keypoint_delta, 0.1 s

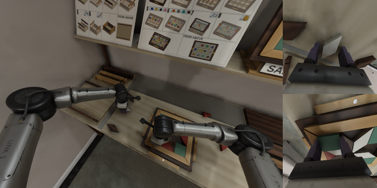R 88 561 141, 0 100 0, 42 0 91, 53. L -116 575 342, 0 100 0, -4 0 -100, 56. Base. Head 5 51. Camera 617, 0 78 63, 100 0 0

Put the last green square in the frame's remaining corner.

R500502500504500508496500492 L500503500 B500500500
